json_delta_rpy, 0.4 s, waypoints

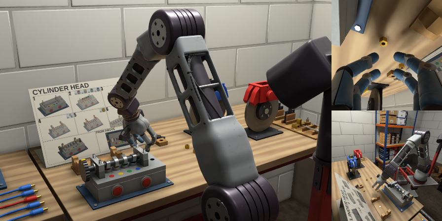R 490 -582 66, -28 -38 -88, 80 -60 0, 26, tips 18 -22 147, 18 21 146, -18 21 146, -18 -21 146. Base. Camera 550 650 591, -11 -95 -30, -99 12 -1

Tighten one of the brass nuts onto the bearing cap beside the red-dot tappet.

{"arm": {"position": {"x": -6.6, "y": 2.8, "z": -35.9}, "rotation": {"roll": 0.0, "pitch": 0.0, "yaw": -0.7}, "grip": 0.22, "thumb": {"thumb_x": 0.0, "thumb_y": 1.0, "thumb_z": 0.2}, "index": {"index_x": 0.0, "index_y": 1.2, "index_z": 0.3}, "middle": {"middle_x": 0.0, "middle_y": 0.2, "middle_z": 0.3}, "ring": {"ring_x": 0.0, "ring_y": -0.2, "ring_z": 0.3}}}
